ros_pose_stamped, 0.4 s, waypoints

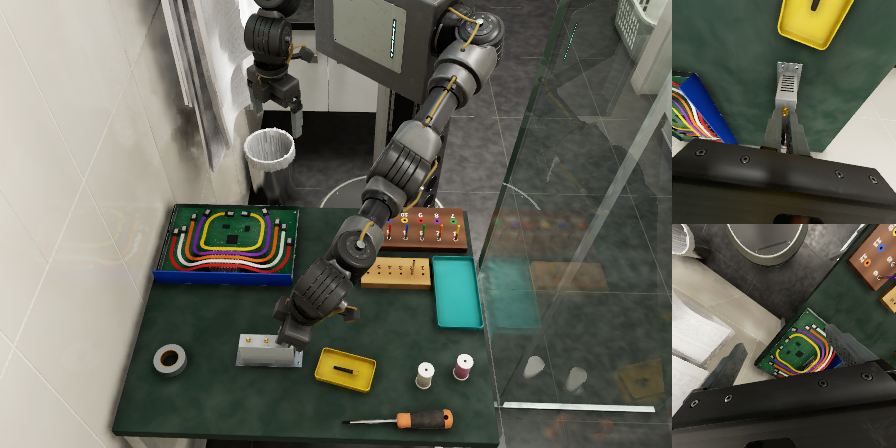R 457 13 235, 0 0 -100, 0 100 0, 110. L 777 332 91, 20 -34 -92, 87 50 0, 8. Camera 1111 763 1077, -47 -42 -77, -66 75 0
right_pose: {position: {x: 0.4566, y: 0.0127, z: 0.2354}, orientation: {x: 0.000, y: -1.000, z: 0.001, w: 0.000}}
right_gripper: {position: 0.1100}
left_pose: {position: {x: 0.7771, y: 0.3319, z: 0.0912}, orientation: {x: 0.491, y: 0.848, z: -0.099, w: 0.173}}
left_gripper: {position: 0.0081}

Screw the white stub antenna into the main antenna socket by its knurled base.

right_pose: {position: {x: 0.4562, y: 0.0124, z: 0.2356}, orientation: {x: 0.000, y: -1.000, z: 0.000, w: 0.000}}
left_pose: {position: {x: 0.7777, y: 0.3313, z: 0.0909}, orientation: {x: 0.470, y: 0.860, z: -0.095, w: 0.176}}
left_gripper: {position: 0.0201}
